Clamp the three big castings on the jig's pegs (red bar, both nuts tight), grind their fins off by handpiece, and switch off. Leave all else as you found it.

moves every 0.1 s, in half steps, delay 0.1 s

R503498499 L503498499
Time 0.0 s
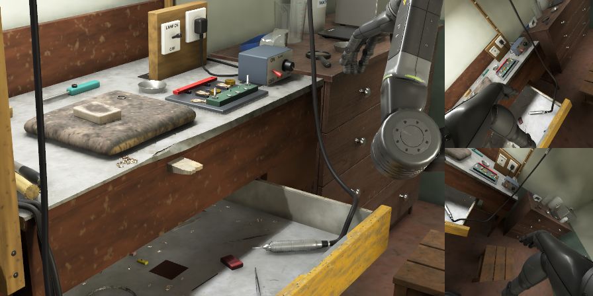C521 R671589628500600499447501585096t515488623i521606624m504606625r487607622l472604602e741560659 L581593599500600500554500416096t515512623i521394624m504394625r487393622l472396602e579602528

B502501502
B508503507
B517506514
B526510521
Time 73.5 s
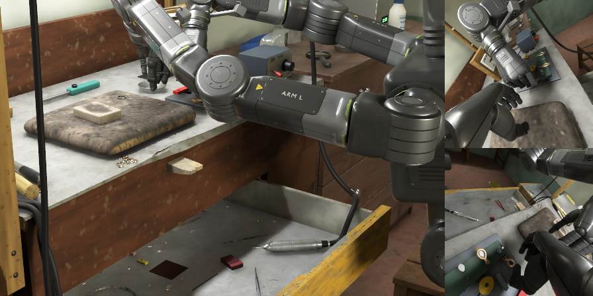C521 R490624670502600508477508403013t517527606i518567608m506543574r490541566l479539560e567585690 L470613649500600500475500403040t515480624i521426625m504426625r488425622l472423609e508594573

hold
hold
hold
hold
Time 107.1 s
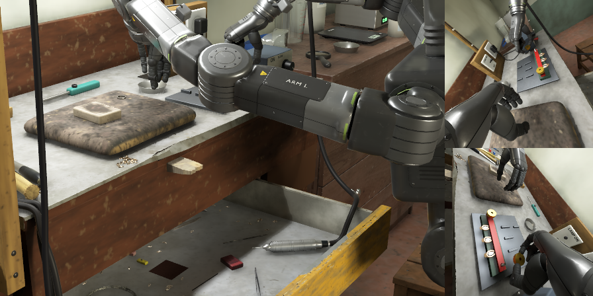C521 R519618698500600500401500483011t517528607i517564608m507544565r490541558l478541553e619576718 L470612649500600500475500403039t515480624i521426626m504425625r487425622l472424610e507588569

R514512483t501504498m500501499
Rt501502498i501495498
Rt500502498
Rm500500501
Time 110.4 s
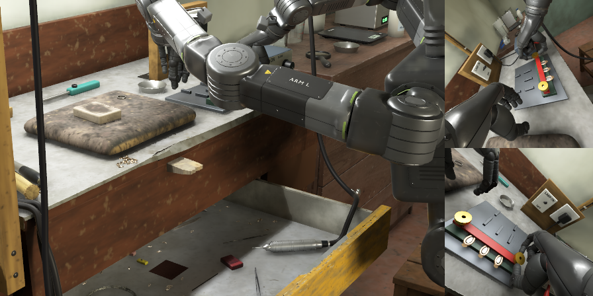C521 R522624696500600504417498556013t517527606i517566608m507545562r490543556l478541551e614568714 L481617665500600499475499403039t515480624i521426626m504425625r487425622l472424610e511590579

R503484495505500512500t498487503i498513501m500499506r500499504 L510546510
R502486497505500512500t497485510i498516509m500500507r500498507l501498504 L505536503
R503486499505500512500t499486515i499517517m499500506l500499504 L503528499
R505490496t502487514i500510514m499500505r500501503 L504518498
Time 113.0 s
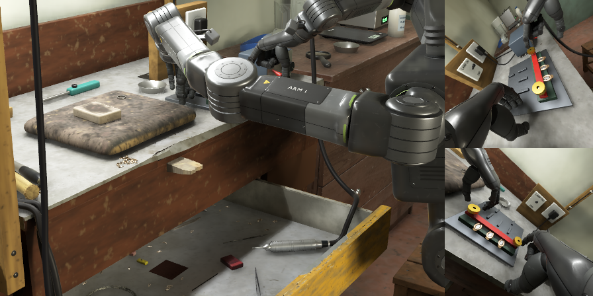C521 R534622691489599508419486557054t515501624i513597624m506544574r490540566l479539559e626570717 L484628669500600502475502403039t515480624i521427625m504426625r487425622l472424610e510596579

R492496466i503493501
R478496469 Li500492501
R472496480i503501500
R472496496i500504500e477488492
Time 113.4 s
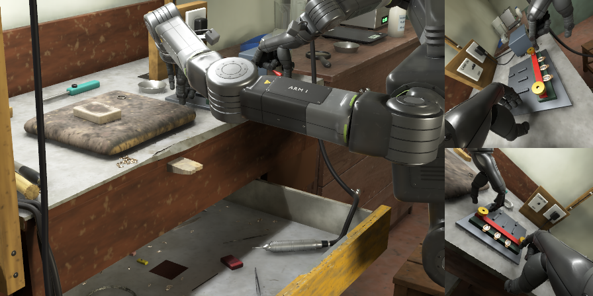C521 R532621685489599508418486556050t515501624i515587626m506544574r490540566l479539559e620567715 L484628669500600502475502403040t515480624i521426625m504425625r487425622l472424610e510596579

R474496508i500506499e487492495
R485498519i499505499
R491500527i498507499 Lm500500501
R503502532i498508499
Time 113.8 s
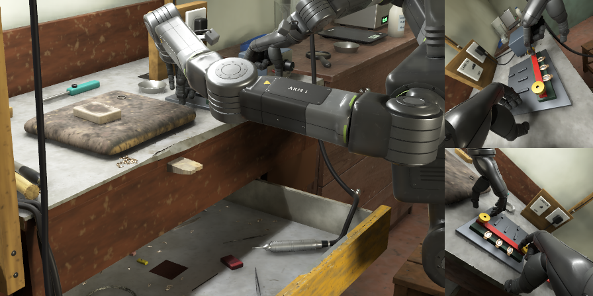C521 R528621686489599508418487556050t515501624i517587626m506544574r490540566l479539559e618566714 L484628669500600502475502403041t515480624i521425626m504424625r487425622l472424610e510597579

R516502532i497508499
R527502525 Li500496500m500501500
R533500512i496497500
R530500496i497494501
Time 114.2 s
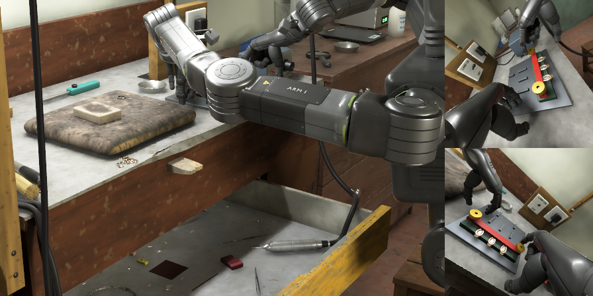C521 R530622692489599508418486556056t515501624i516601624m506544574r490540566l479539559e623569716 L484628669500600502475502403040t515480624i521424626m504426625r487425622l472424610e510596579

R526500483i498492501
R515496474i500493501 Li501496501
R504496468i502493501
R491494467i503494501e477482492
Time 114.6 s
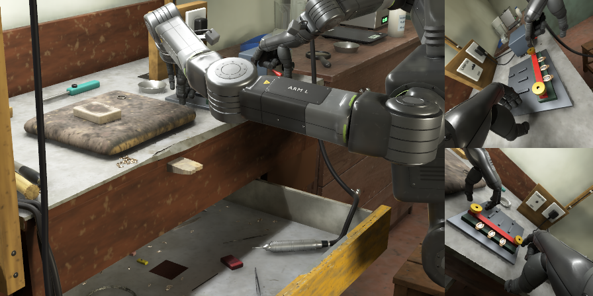C521 R534622690489599508419486556054t515501624i511596624m506544574r490540566l479539559e625570717 L484628669500600502475502403040t515480624i521425625m504426625r487425622l472424610e510597579

R479496468i504496501e470476488 Lm500498501
R471496479i504500501
R470496492i503504501
R476498509i501505500
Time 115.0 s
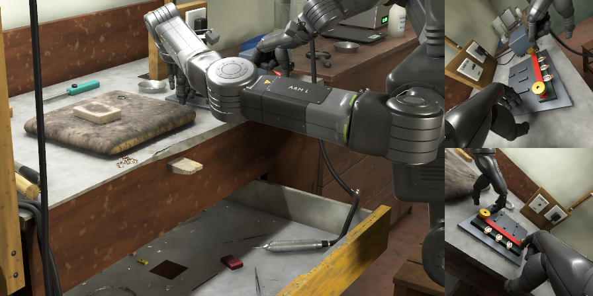C521 R532621685489599508418486556049t515501624i515587626m506544574r490540566l479539559e620566715 L484628669500600502475502403041t515480624i521424626m504425625r487425622l472424610e510596579

R482498520i500506499 Li501498501
R492500526
R504500530i498506499 Li500499500
R516502528i498506499 Lm500501500
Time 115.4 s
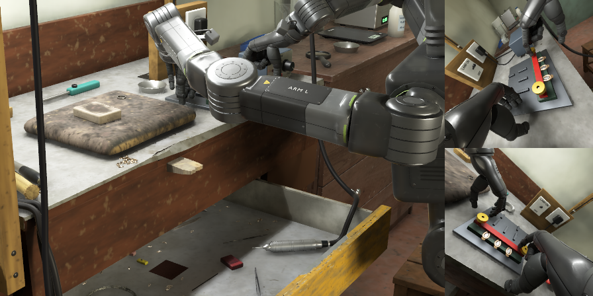C521 R527621688489599508418487556051t515501624i518589626m506544574r490540566l479539559e618567715 L484628669500600502475502403041t515480624i521424626m504425626r487425622l472424610e510596579

R525502521i497503499
R530502508i497499500 Li500499500
R530500496i497495501
R524498482i499493501 Lm500499500
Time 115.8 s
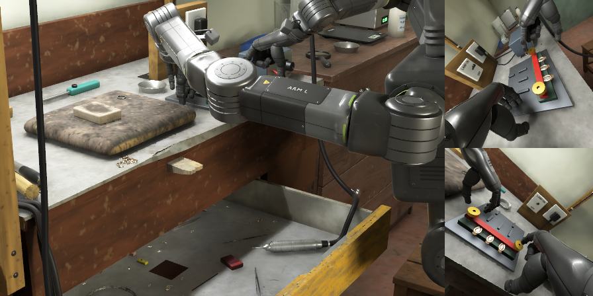C521 R531622692489599508418486556056t515501624i514599624m506544574r490540566l479539559e624570717 L484628670500600502475502403040t515480624i521425625m504426625r487425622l472424610e510596579

R516496472i500493501
R505496466i502492501
R492496466500498500500i503493502e478480490
R479496468i504496501
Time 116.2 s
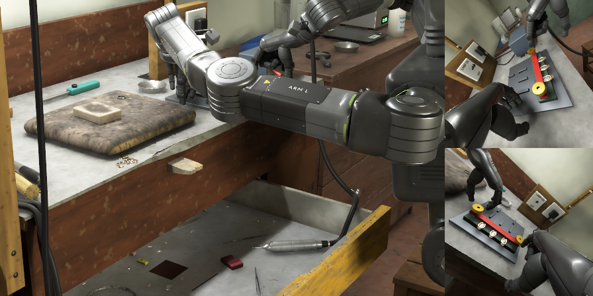C521 R535622689489599508419486557053t515501624i511593625m506544574r490540566l479539559e625569717 L484628670500600502475502403039t515480624i521426625m504426625r487425622l472424610e510596579

R472494477i504501501 Li501498501m500498501
R472496493i503504500 Li501499501
R474498508i502505500
R484500521i500505499
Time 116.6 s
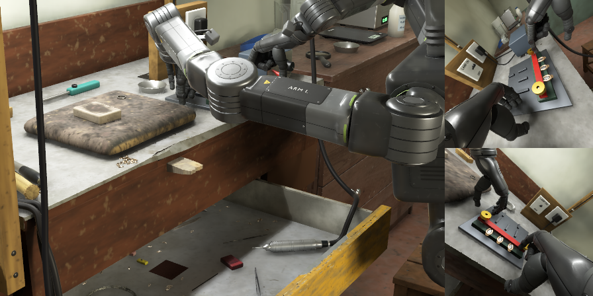C521 R530621685489599508418486556050t515501624i516588626m506544574r490540566l479539559e619566714 L484628669500600502475502403041t515480624i521424626m504425625r487425622l472424610e510596579

R492500526i499504499 Li501500501m500500501
R505500528i498505499 Li501501501m500500501
R515500527i498505499 Lm499500500
R524502518
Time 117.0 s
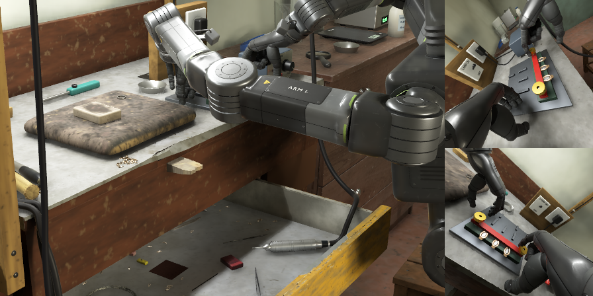C521 R528621689489599507418487555052t515501624i518593626m506544574r490540566l479539559e620568715 L484628669500600502475502403040t515480624i521425626m504425626r487425622l472424610e510596579

R530502508i497498500 Li500501500
R531500495i497495501
R526498483i498493501 Lm501501500
R516496472i499491502e500488496 Li500499500
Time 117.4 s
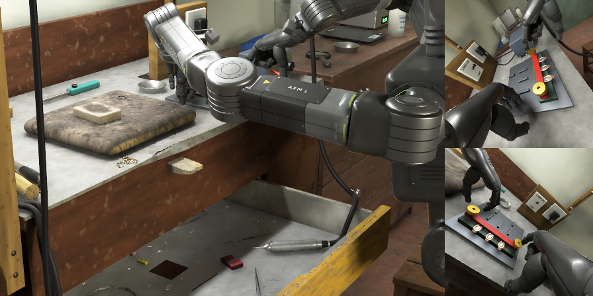C521 R532622692488599508418486556056t515501624i514600624m506544574r490540566l479539559e625570717 L484628670500600502475502403040t515480624i521426626m503425626r487425622l472424610e510596580

R505496466i501491502
R492496466i503492502 Li501499500
R480496466i504495501 Li501499500
R472496477
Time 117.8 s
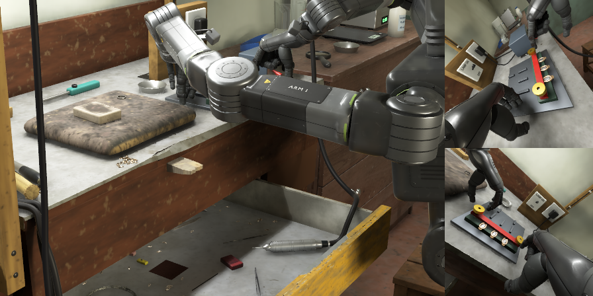C521 R534622688489599508419486557050t515501624i512589626m506544574r490540566l479539559e624568716 L484628670500600502475502403039t515480624i521426625m504426625r487425622l472424610e510596580

R471496490i503504500 Li501499500
R477498508i501505499
R483500518i500506499
R494502527i499505499
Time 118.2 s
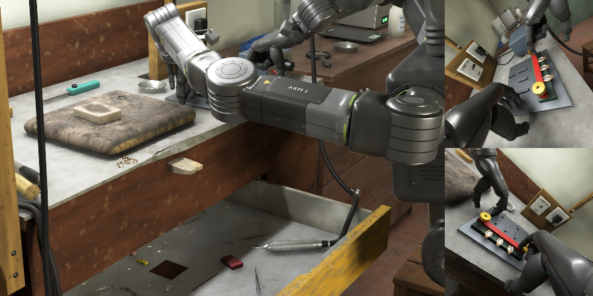C521 R528621686489599508418487556050t515501624i517587626m506544574r490540566l479539559e618567715 L484628669500600502475502403040t515480624i521425625m504425625r487425622l472424610e511596579

R502502529i498507499 Lm499501500
R505500524i498507499 Li500501500
Ri496503499
Ri497499500
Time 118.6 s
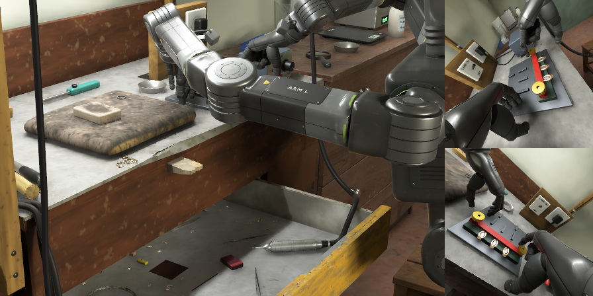C521 R528622690489599507418486555054t515501624i518596625m506544574r490540566l479539559e620569716 L484628669500600502475502403040t515480624i521425625m504426625r487425622l472424610e510596579

R504498498i497497500 Li500501500
Ri498496501
Ri498495501 Lm500499501
R504498498i499494501 Lm500498501
R511500504i500493501
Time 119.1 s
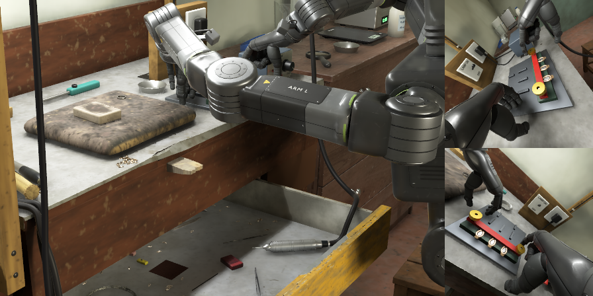C521 R528622691489599508418486556055t515501624i513598624m506544574r490540566l479539559e620569716 L484628670500600502475502403039t515480624i521426625m503427625r487425622l472424610e510596580

R523500508i501492501 Li500501501m501498501
R530502503i501491501e528504504
R531500495 Lm501498501
R523500481i502491502
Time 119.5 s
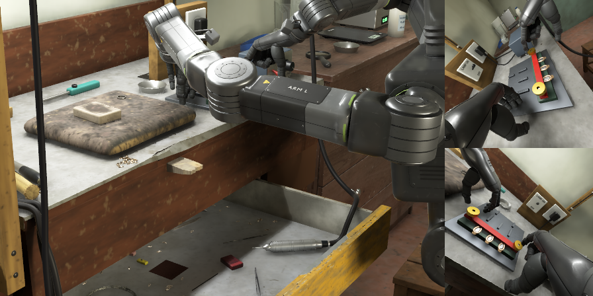C521 R531622693488599508418486556054t515501624i513596624m506544574r490540566l479539559e624570717 L484628670500600502475502403039t515480624i521426625m504426625r487425622l472424610e510596579

R514498471i502492502 Lm500498500
R503496467i502496501
R491496467i502499500 Li500500501
R483496474i501503499 Li500500501m499500500
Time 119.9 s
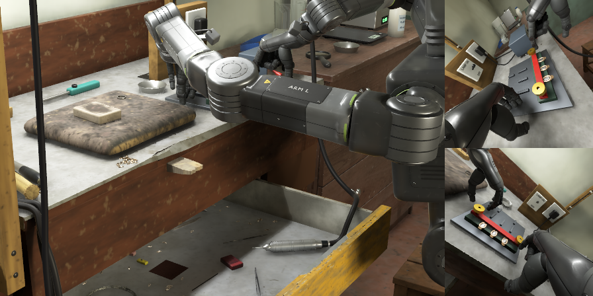C521 R535622689488599508418486556049t515501624i514587626m506544574r490540566l479539559e625569716 L484628670500600502475502403040t515480624i521426626m505425625r487425622l472424610e510596579

R475496483i500505499 Li500501500m500501500
R472496496i500505499 Li500500499m500501500
R474498508i499506499 Lm500501500
R482498520i499508499 Li500501500
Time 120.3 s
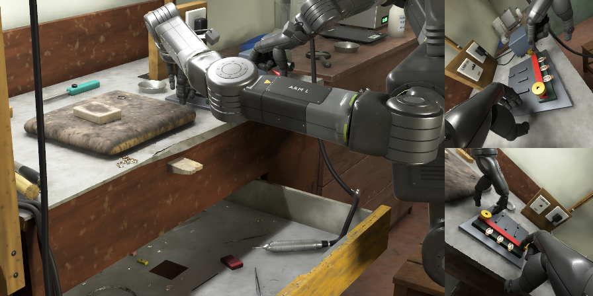C521 R530621685489599508418487556049t515501624i516587626m506544574r490540566l479539559e619567715 L484628669500600502475502403040t515480624i521425626m504425625r487425622l472424610e511596580

R491500527i499509499
R503500532i498509499
R516502532i497508499e528508507
R526502524i496502500 Lm500501500
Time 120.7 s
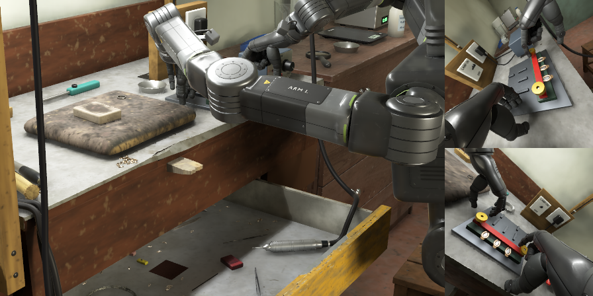C521 R528622690489599507418487555055t515501624i517598625m506544574r490540566l479539559e621569716 L484628669500600502475502403040t515480624i521425625m504425625r487425622l472424610e511596580

R531500511i496497500
R529500494i498494501 Li500501500
R523498483i500493501
R512496475i501494501 Li501500500
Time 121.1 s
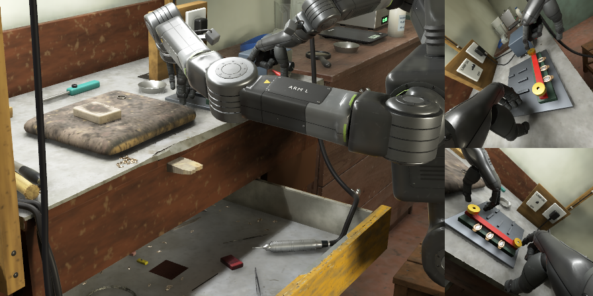C521 R534622692489599508418486556055t515501624i512598624m506544574r490540566l479539559e626570717 L484628670500600502475502403039t515480624i521426625m504426625r487425622l472424610e510596580

R503496467i502494501 Lm500499501
R491496467i503496501
R479494468i504498501 Li501500501
R471496479i504501501 Lm500498501
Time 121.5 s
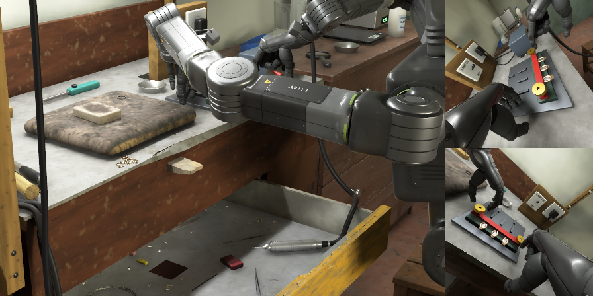C521 R535622688489599508419486557051t515501624i512589625m506544574r490540566l479539559e624568716 L484628670500600502475502403039t515480624i521427625m504427625r487425622l472424610e510596580

R468498491i503504500
R474498508i502505500
R482498520i501506499 Li500501500m499500500
R494500527i500504499e510504503
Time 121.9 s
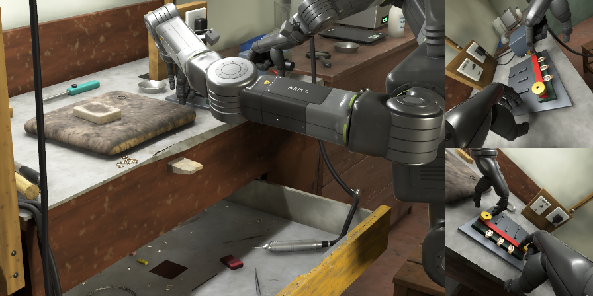C521 R529621685489599508418486556051t515501624i517590626m506544574r490540566l479539559e618567715 L484628669500600502475502403040t515480624i522425626m504425626r487425622l472424610e511596580

R502500529
R515500527i498504499
R523502520
R530502508 Li499501500
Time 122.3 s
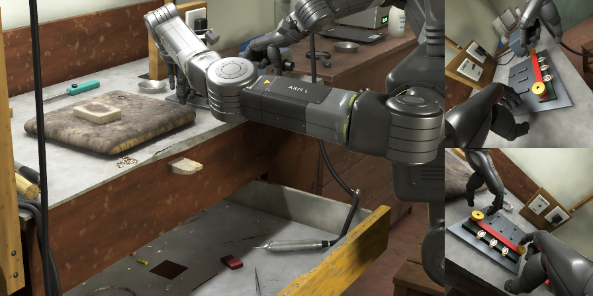C521 R529622691489599507418486555055t515501624i518598625m506544574r490540566l479539559e623569716 L484628669500600502475502403040t515480624i522425626m503426625r487425622l472424610e511596580

R530500496i497495501 Li499501500m500499500
R524498482i497492501
R518498473i498490502 Lm501499500
R514498467i501490502
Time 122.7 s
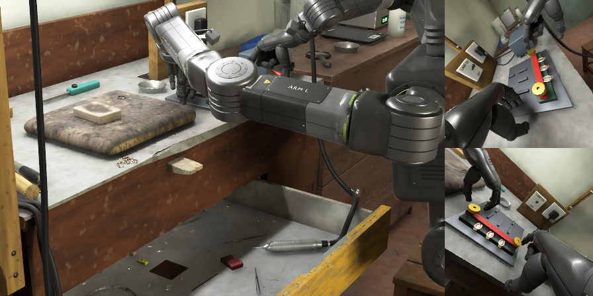C521 R534622692488599508418486556056t515501624i513599624m506544574r490540566l479539559e626570717 L485628670500600502475502403039t515480624i521426625m503426625r487425622l472424610e510596580

R513492468
R506472473i503497501
R490454478i501501500e488470484 Lm500500501
R457462462i501503499e449458473
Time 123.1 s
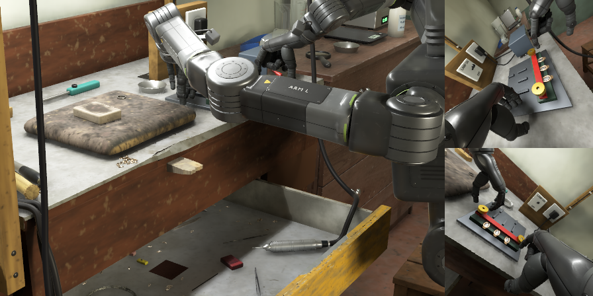C521 R536620686488599508418486556051t515501624i514589626m506544574r490540566l479539559e625568716 L485628670500600502475502403040t515480624i521426625m504425625r487425622l472424610e511596580

R425480441i500503499e408452459
R404496422e382458449
R399498419i500501500e380468441
R407502424e391482440
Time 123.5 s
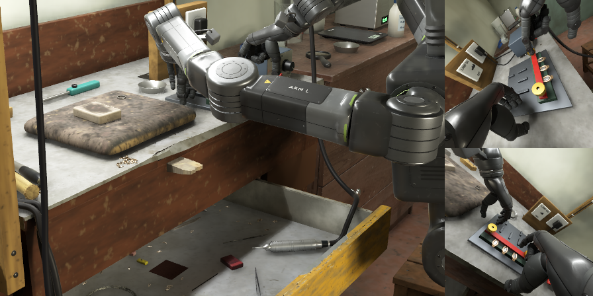C521 R523615676489599508418487556052t515501624i515592625m506544574r490540566l479539559e610559709 L485628670500600502475502403040t515480624i521426625m504425625r487425622l472424610e510596580

R420504434e410490444 Li501500500
R449522457
R475534479
R494530494
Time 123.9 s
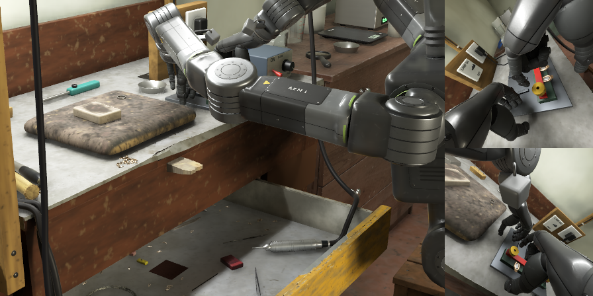C521 R508617663489599508418487556052t515501624i515593625m506544574r490540566l479539559e591557698 L484628669500600502475502403040t515480624i521426625m505425625r487425622l472424610e510597580

Lm499501500
hold
hold
Li500500501
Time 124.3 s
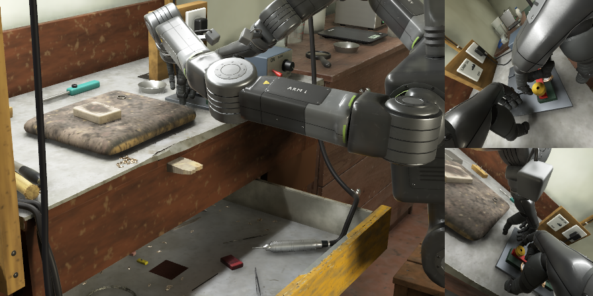C521 R507621663489599508418487556052t515501624i515593625m506544574r490540566l479539559e589559698 L484628669500600502475502403040t515480624i521426625m504426625r487425622l472424610e510597579

R501498498
R510498499
R526500503
R536500502
R536500498
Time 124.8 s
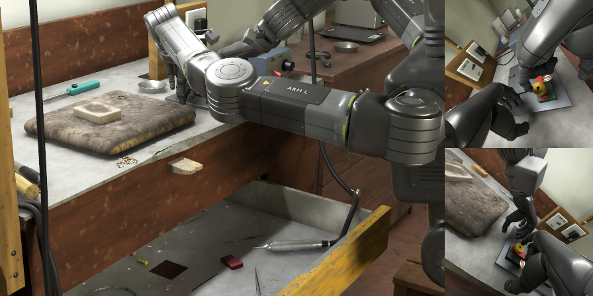C521 R510621663489599508418486556055t515501624i515597624m506544574r490540566l479539559e591559699 L484628669501600502475502403040t515480624i521425626m504426625r487425622l472424610e510597579

R530500487i500493501 Li499500500
R522498478i501492502
R509498468i501491502e490488485
R498496464i502493501e481486477
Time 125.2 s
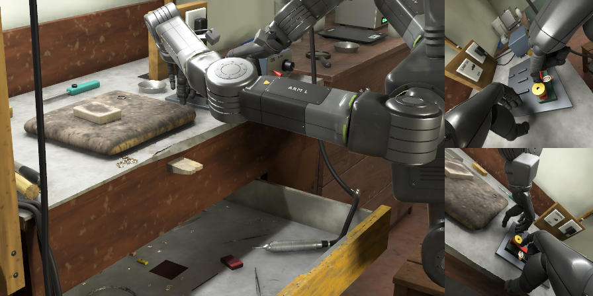C521 R515621661489599508419486557052t515501624i513593625m506544574r490540566l479539559e593558699 L485628670500600502475502403039t515480624i521426625m504426625r487425622l472424610e510597580

R485496466i503495501
R475496474
R472498489i500503500 Lm501499500
R474498501i499505499
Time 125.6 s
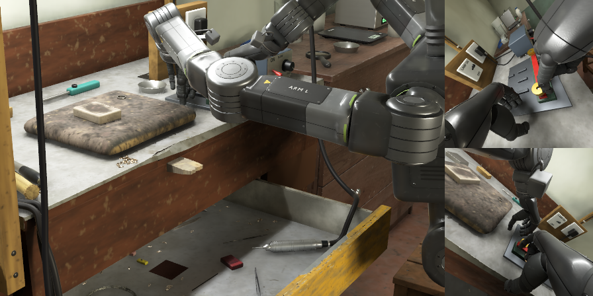C521 R512621656489599508418487556049t515501624i516587626m506544574r490540566l479539559e589556696 L484628669500600502475502403040t515480624i521425625m504426625r487425622l472424610e511596580

R479498513i499507499
R486498524i499508499
R496500532i499509499 Li500501500
R509502533i497509498 Lm499501500
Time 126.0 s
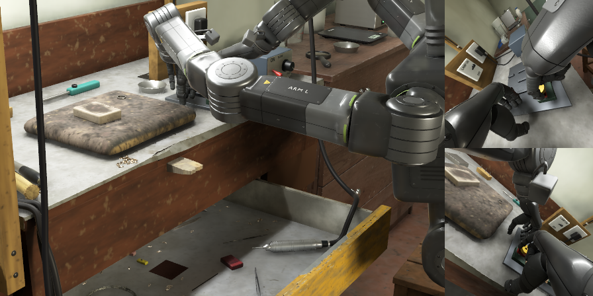C521 R508621659489599507417487555052t515501624i518591626m506544574r490540566l479539559e588558697 L484628669501600502475502403041t515480624i521424626m505425625r487425622l472424610e511596580

R522502531i497506498 Li500502500
R530502520i496500499
R532500504i497495501e520494509 Li500502500
R529500489i498493501e512490500
